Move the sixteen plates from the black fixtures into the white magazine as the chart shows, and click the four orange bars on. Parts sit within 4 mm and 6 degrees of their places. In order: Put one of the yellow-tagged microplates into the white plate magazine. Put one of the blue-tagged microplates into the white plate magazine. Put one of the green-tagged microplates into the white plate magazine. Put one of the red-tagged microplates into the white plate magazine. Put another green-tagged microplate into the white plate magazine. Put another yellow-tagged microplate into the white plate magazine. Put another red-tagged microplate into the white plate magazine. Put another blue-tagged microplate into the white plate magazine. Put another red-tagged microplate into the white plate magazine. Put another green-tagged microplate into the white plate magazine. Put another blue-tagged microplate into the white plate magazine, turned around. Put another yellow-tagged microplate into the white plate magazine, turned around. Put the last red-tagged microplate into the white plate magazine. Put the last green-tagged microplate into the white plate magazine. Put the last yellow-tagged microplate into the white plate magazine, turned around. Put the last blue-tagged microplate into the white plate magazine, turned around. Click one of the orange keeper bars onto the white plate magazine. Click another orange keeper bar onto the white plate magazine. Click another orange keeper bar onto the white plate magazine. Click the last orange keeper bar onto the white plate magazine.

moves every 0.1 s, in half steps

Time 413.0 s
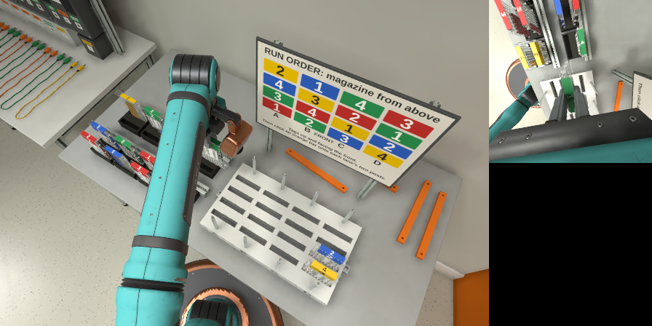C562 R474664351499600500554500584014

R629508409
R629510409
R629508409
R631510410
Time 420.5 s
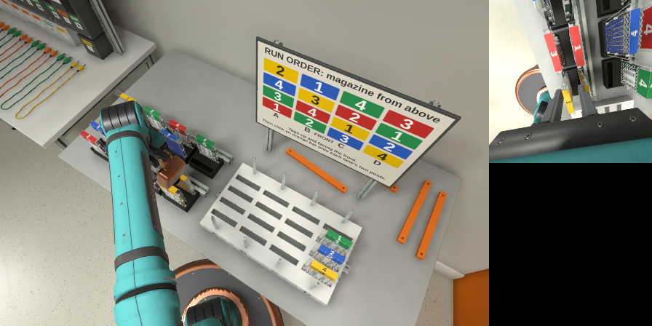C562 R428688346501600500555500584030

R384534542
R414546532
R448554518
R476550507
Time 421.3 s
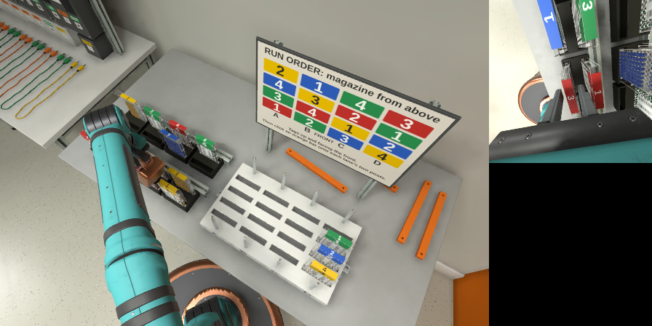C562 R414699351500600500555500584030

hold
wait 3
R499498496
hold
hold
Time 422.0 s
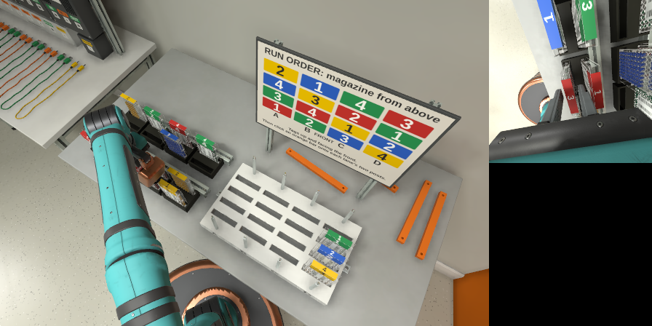C562 R414699351500600500555500584030

hold
hold
R500498497500500500471
hold
hold
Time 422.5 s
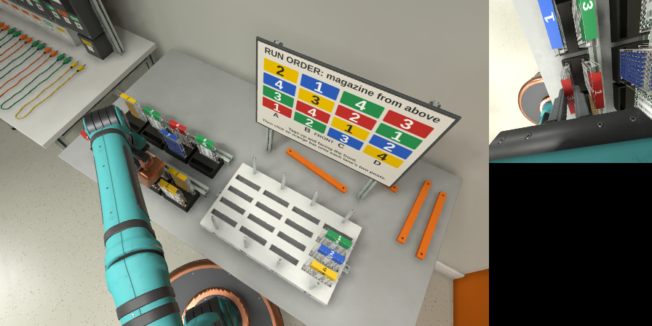C562 R414699351500600500555500584014

hold
R501484499
R501460499
R500424497
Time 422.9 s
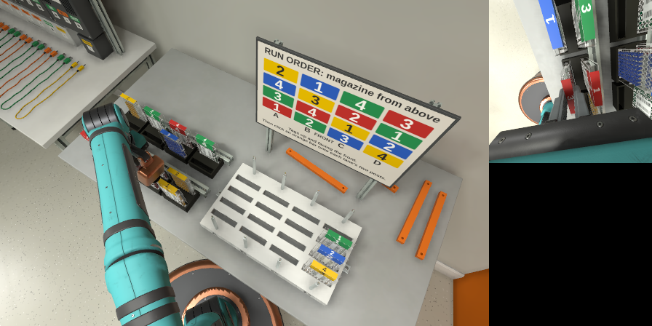C562 R414697351500600500555500584014

R500388497
R501362496
R504348496
R520354492
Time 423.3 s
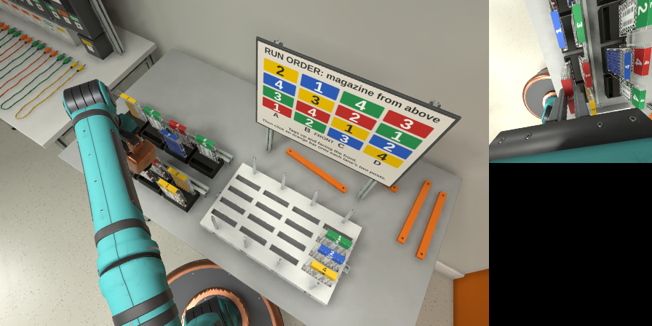C562 R414675351500600500555500584014

R544368485
R578398474
R611432464
R632464457
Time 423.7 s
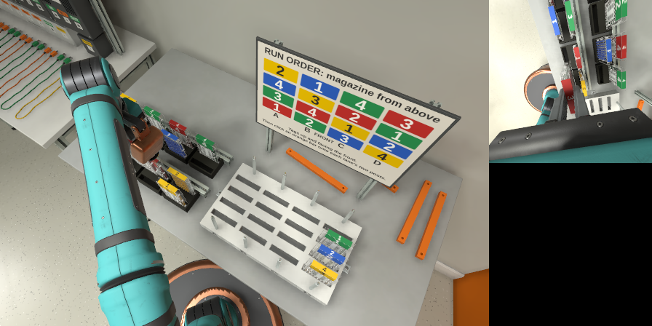C562 R426660347499600500554501584014

R645486453
R649496452
R650502453
R650502453
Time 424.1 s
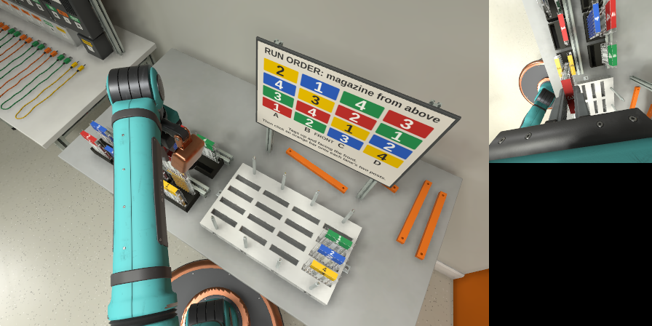C562 R449659340499600500554501584014

R650504453
R650502450
R650502450
R649502452
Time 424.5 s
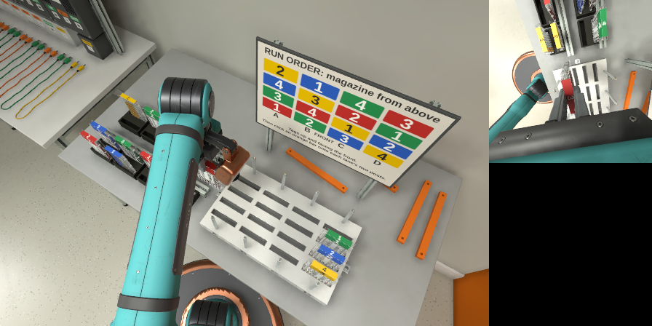C562 R473660333499600500554501584014

R650504453
R650504453
R650504453
R650502453
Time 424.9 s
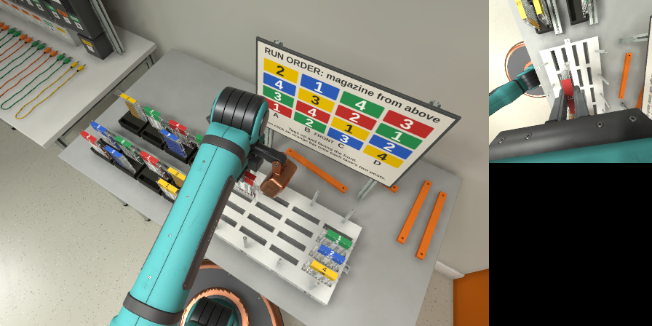C562 R496660326499600500554501584014

R650502453
R652502452
R652504452
R652506452
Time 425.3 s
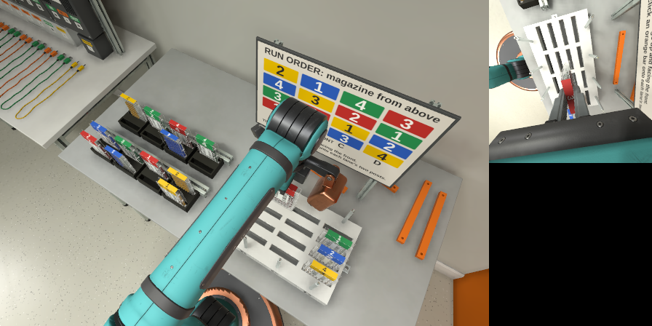C562 R517661319499600501554500584014

R652506452
R650514453
R647524453
R639548456
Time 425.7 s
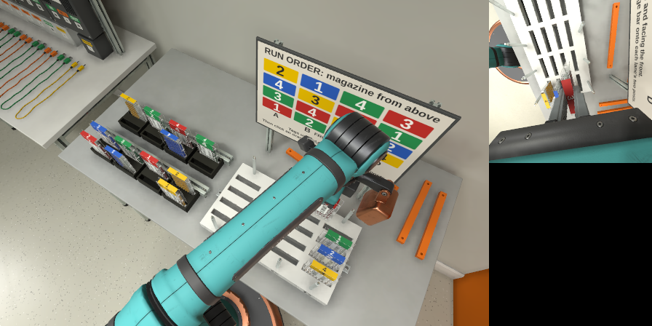C562 R543663311499600500554500584014

R628572458
R603596465
R575614474
R545610483
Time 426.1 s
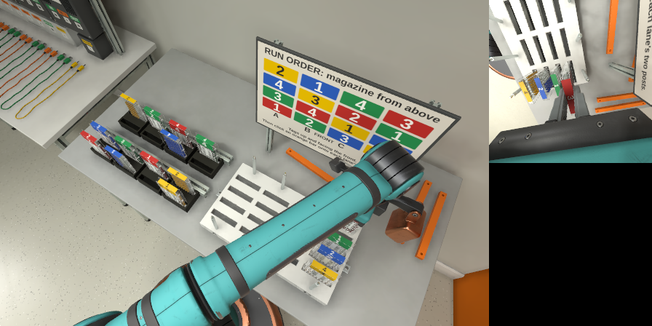C562 R559678306499600500554500584014

R523594492
R510564496
R503536497
hold
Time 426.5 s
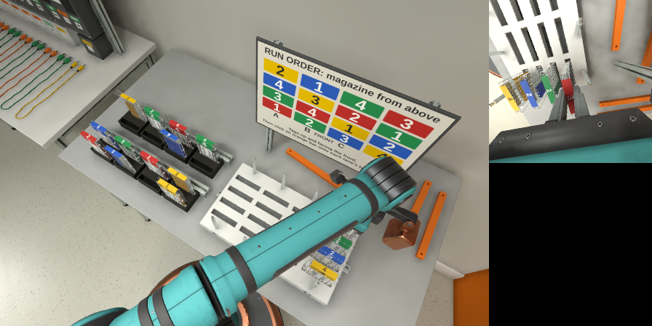C562 R561688306500600500555500584014

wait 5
R497498500
hold
hold
R496500501
R494506503
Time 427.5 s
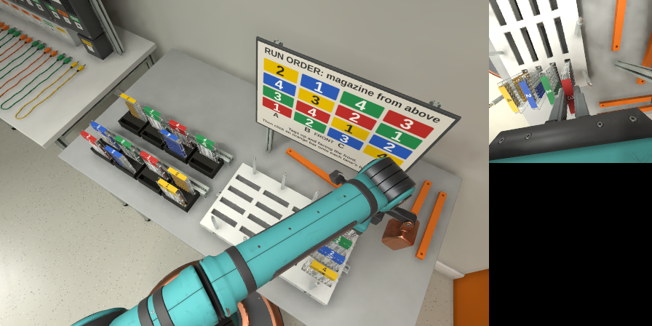C562 R561689306500600500555500584014

R494512503
R496520501
R497530500
R497540500
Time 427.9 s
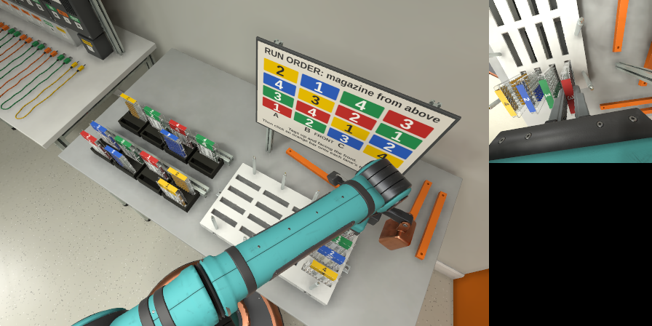C562 R560692306500600500555500584014

R497538500
R499532499
hold
hold
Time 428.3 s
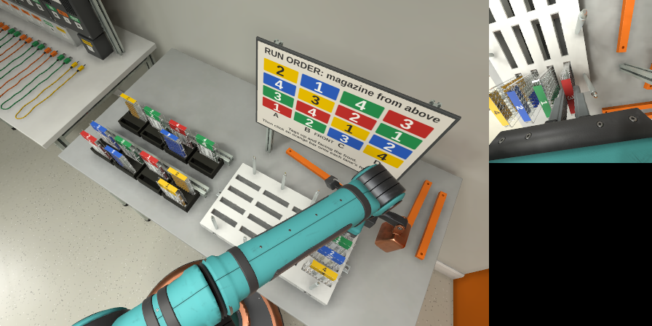C562 R560697306500600500554500584014

hold
hold
R497500500500500500516
hold
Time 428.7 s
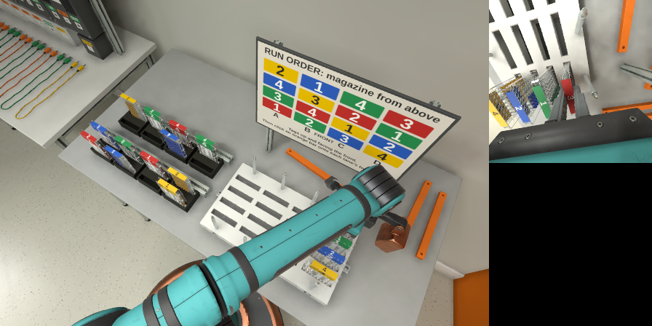C562 R560698306500600500555500584024

hold
R499498499
R499494499
R497476497
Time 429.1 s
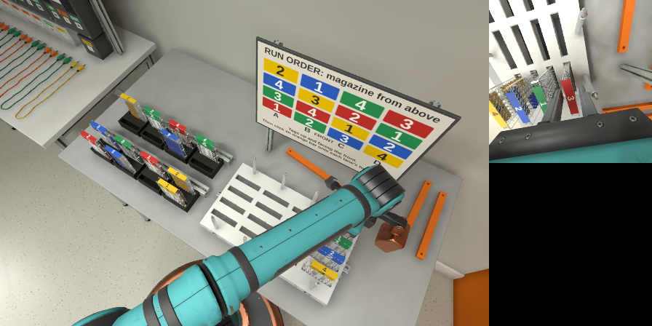C562 R560698306500600500555500584030

R493456501
R473440515
R449434534
R419444555
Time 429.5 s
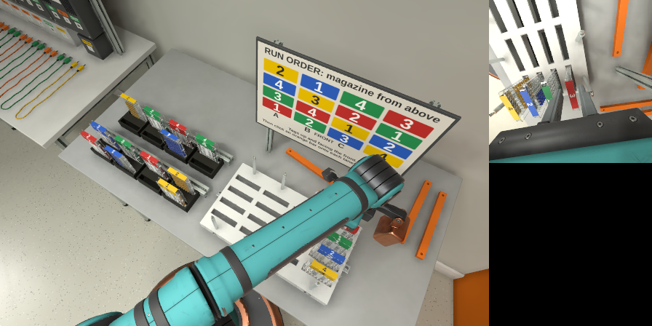C562 R557691308500600500555500584030

R396458569
R381472578
R374482583
R372488584
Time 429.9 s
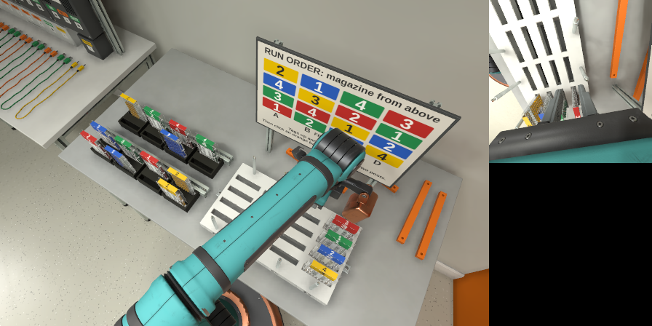C562 R538685322501600499555500584030

R374492585
R372494584
R372494584
R371494585
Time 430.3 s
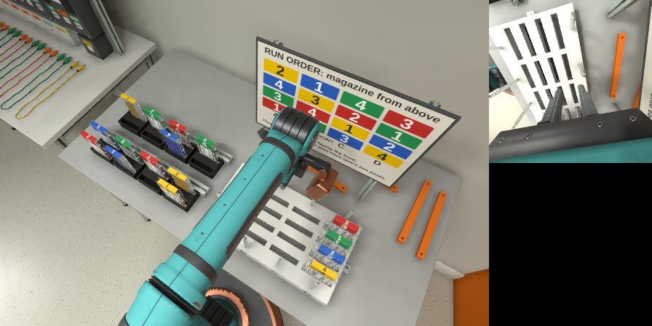C562 R519684335501600499555500584030

R372494587
R372496587
R372498587
R372500584
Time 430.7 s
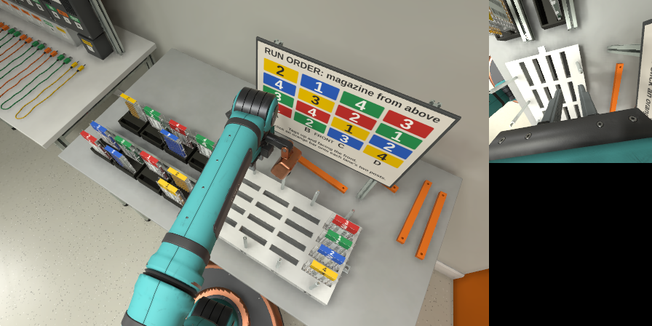C562 R499684349501600499555500584030

R372504584
R372508584
R371512585
R372520584
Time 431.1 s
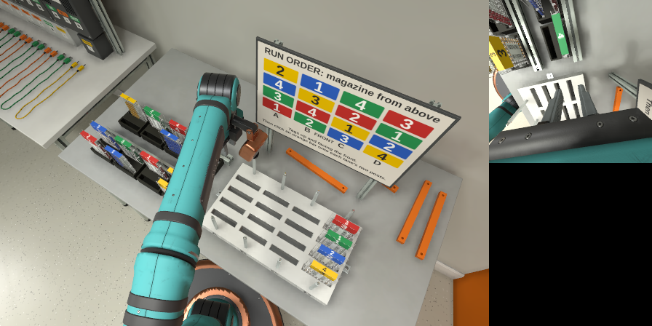C562 R479685363501600499555500584030

R378532581
R396548569
R420562553
R452566531
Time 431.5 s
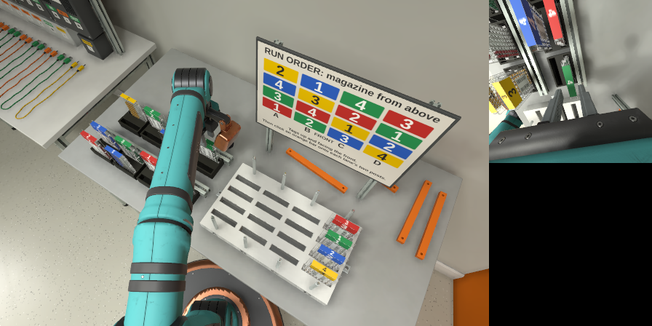C562 R465691373501600499555500584030

R476558515
R491538503
hold
hold
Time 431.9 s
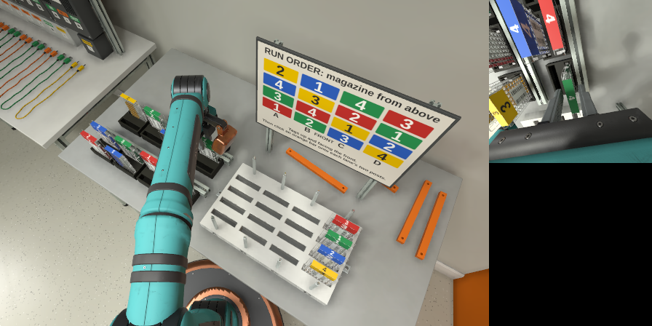C562 R461699375500600500555500584030

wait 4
R503498497
hold
hold
hold
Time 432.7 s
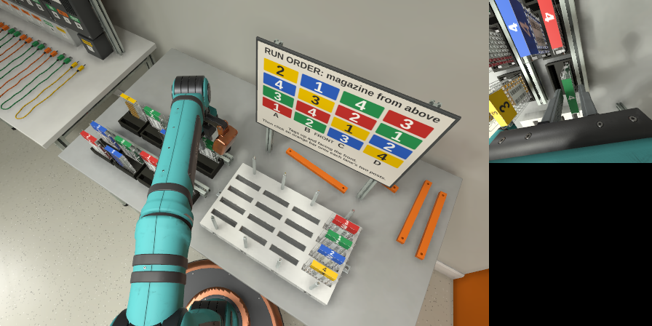C562 R462699375500600500555500584030

hold
R500496497500500500471
hold
hold
hold
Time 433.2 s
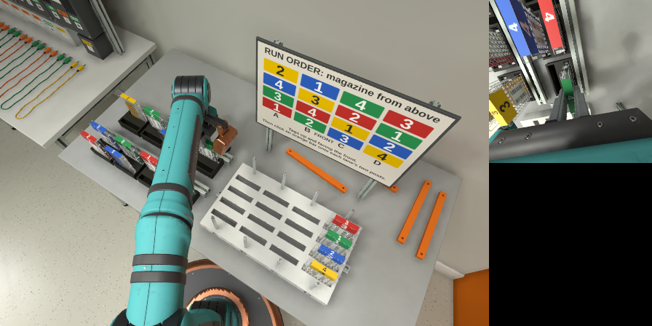C562 R462699375500600500555500584014

R500484497
R500462497
R504434496
R510410490
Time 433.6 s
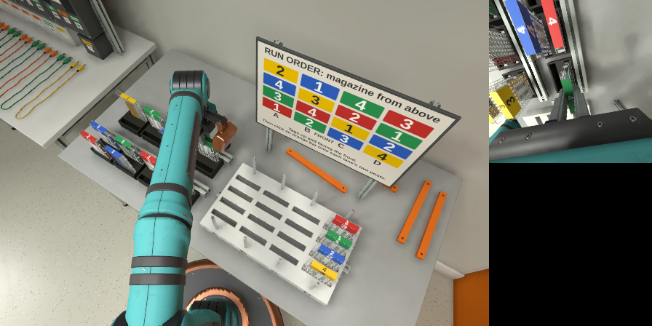C562 R462693375500600500555500584014

R530410476
R560428455
R587456437
R608478422
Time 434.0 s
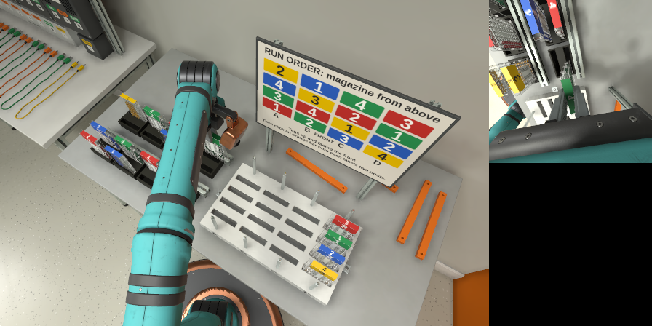C562 R471683368499600500554500584014

R618492415
R624496412
R627498409
R627498409500500497500
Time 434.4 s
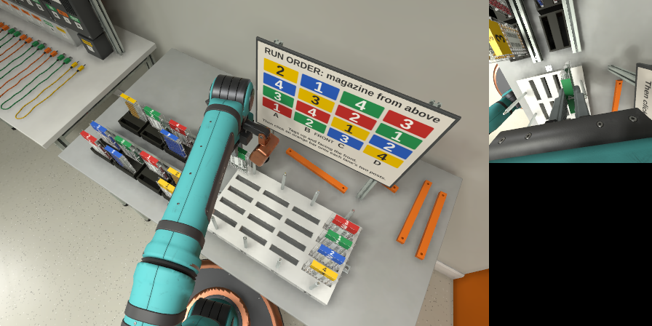C562 R490682355499600500554500584014

R625500408
R625500408
R625500410
R625502410
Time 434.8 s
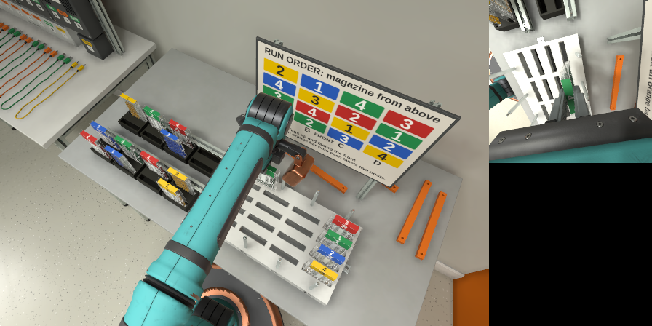C562 R510682341499600501554500584014

R625504410
R624508409
R619512413
R611518419
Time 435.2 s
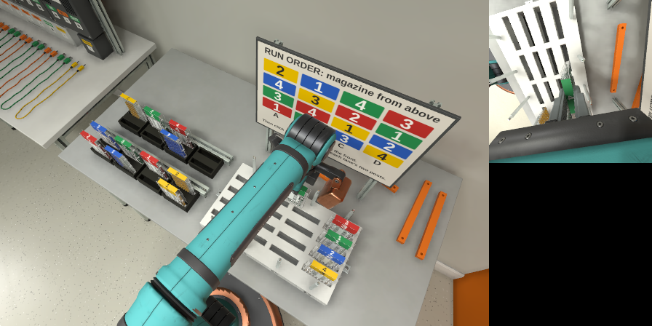C562 R529684327499600501554500584014

R590524434
R560530455
R533528476
hold
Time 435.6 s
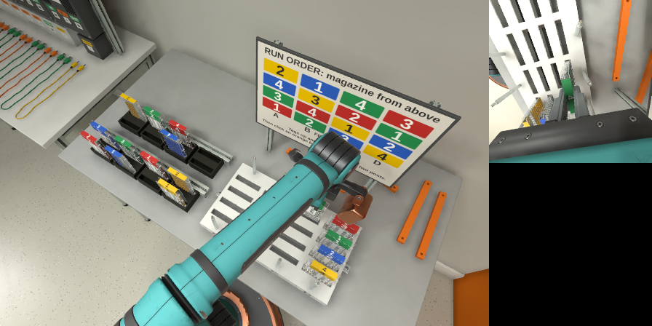C562 R539688320500600500554500584014

R504508496
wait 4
R499498499
hold
R497498500
hold
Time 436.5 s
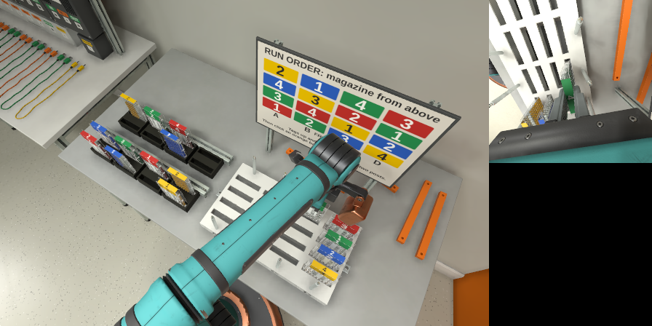C562 R539689320500600500554500584014

hold
hold
R499508499
R497520500
R497536500
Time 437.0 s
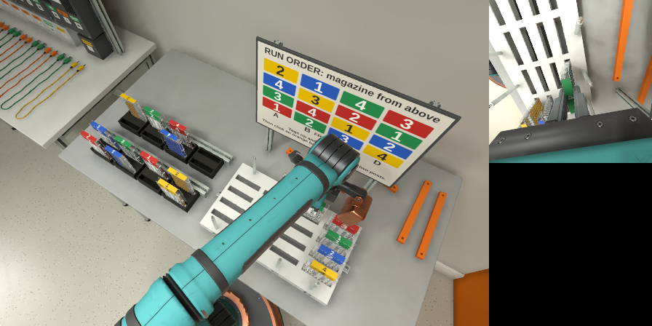C562 R539690320500600500554500584014

R497544500
R499542499
R499532499
hold
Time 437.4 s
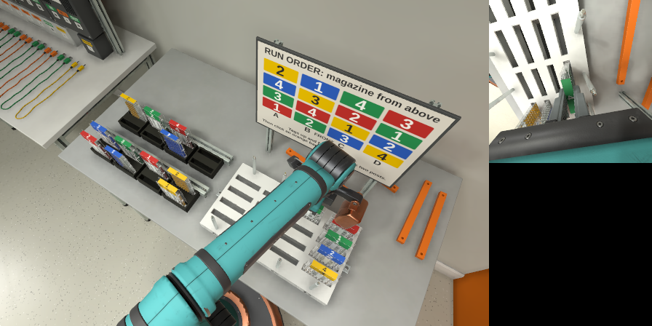C562 R539697320500600500554500584014

R499508499
hold
hold
R499500499500500500516
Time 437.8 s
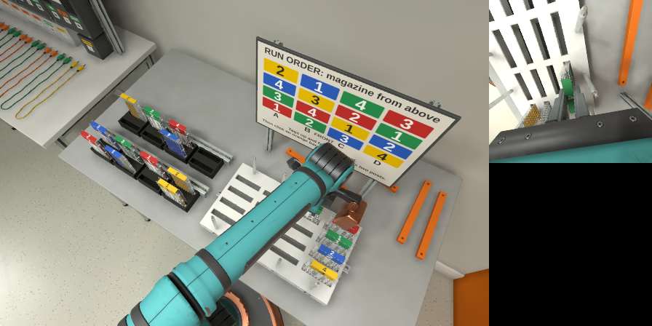C562 R539698320500600500554500584014

hold
hold
hold
R499494499
R499474499
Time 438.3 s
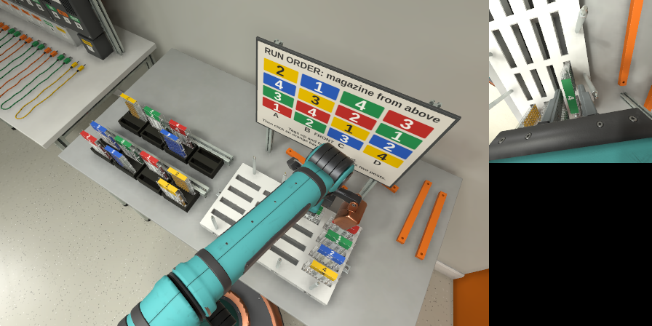C562 R539698320500600500554500584030

R494452500
R472432503
R445424507
R411432512
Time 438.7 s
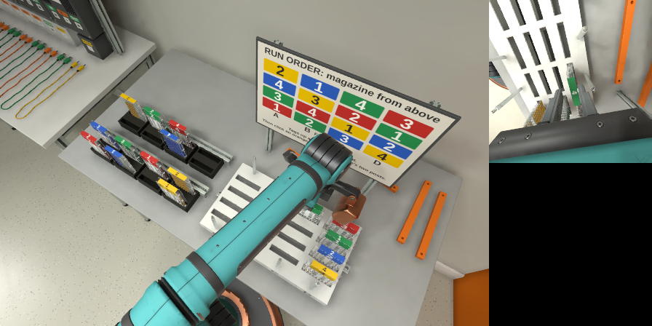C562 R536690321500600500555500584030

R384448516
R364468519
R354484520
R351494520
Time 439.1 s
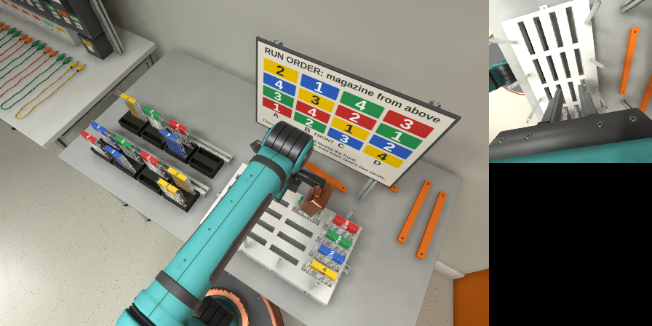C562 R514683324501600500555500584030

R351500520
R351502520
R350504519
R350506519
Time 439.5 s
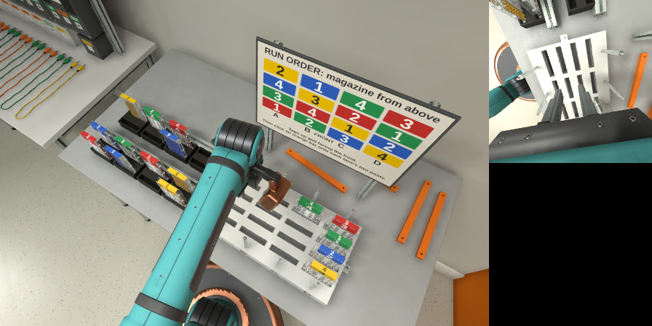C562 R493683327501600500555500584030

R351506520
R351504520
R350504522
R350504522
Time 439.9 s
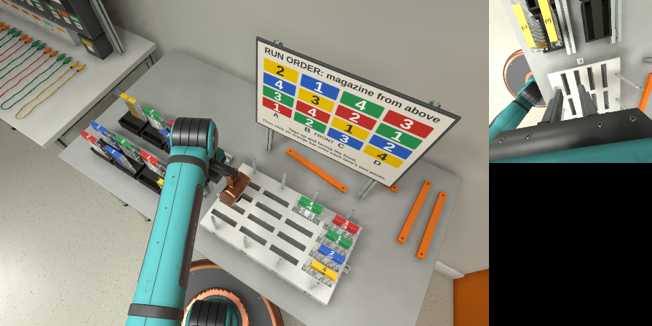C562 R467684331501600500555499584030

R350506522
R353514522
R360526520
R387550516
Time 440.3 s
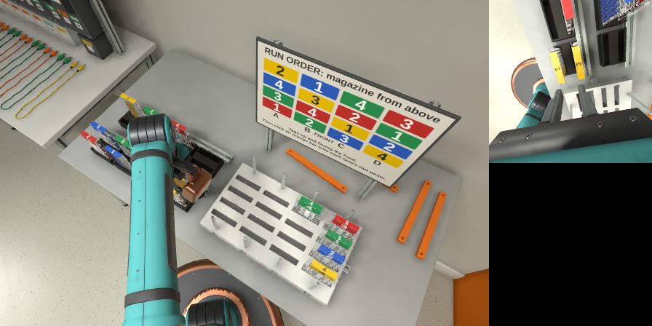C562 R448686335501600500555499584030

R418568511
R452572505
R476562501
R489540500
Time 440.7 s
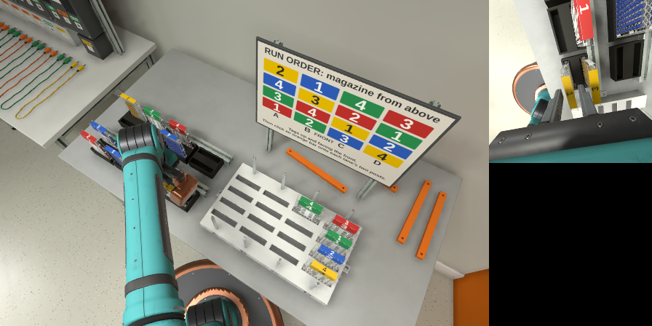C562 R437697336501600500555500584030

hold
R499506499
hold
hold
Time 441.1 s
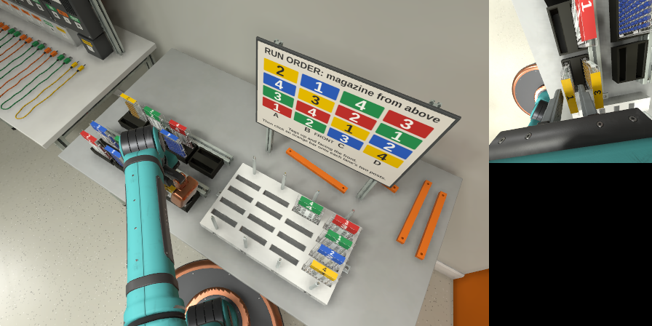C562 R437699336500600500554500584030

hold
R499498499500500500471
hold
hold
hold
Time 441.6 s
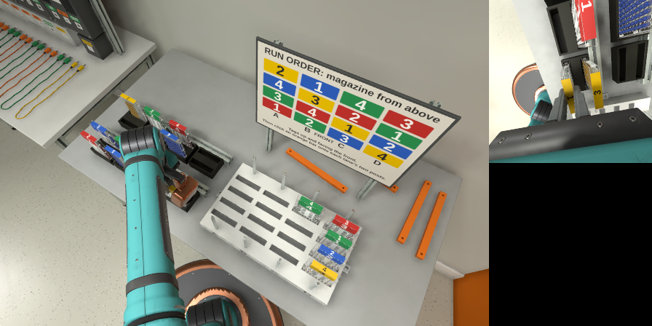C562 R437699336500600500554500584014

R499486499
R500464497
R504432496
R511400492
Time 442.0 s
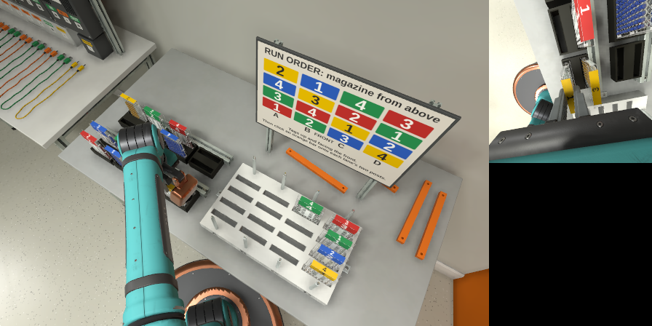C562 R437695336500600500554500584014

R533390485
R561402474
R592432462
R613464453
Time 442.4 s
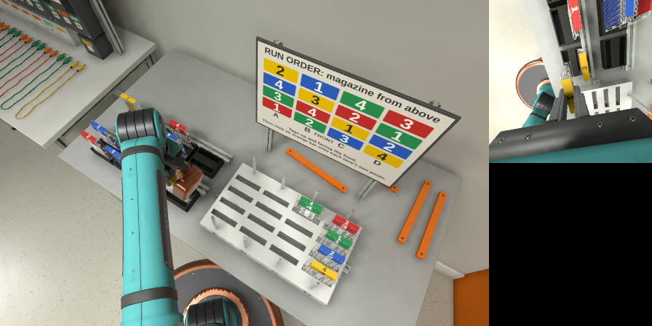C562 R445680333499600500554500584014

R628486447
R632500446
R632506446
R629508446
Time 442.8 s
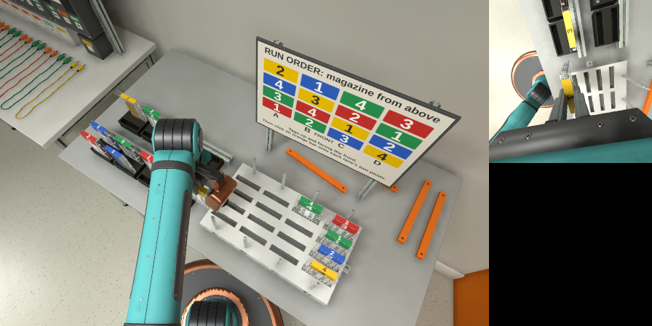C562 R465678325499600500554501584014

R626510449
R623510451
R621510451
R621510451
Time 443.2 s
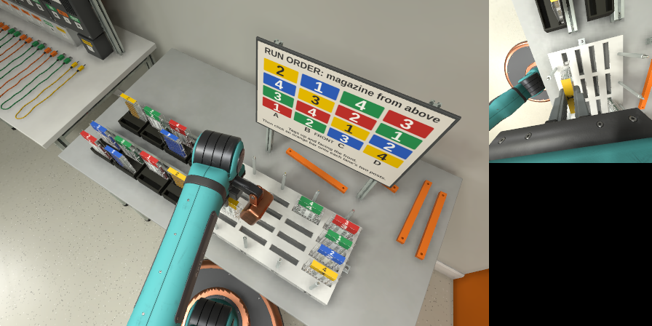C562 R484680317499600500554501584014

R622510450
R622512450
R625514450
R626516449
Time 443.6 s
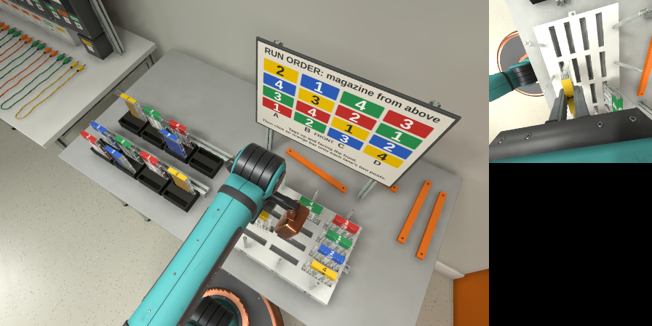C562 R501681311499600500554500584014

R625520450
R619524453
R598528460
R565530472
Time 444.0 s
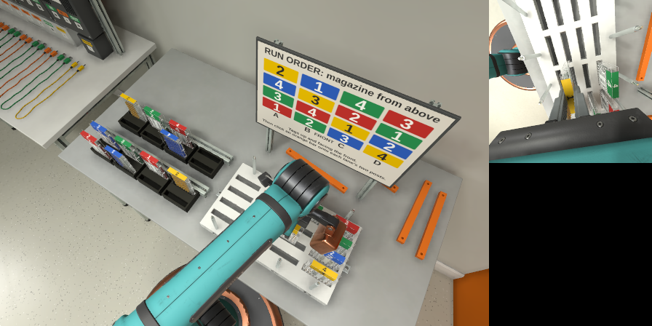C562 R522685302499600500554500584014

R534528483
R514518492
hold
hold
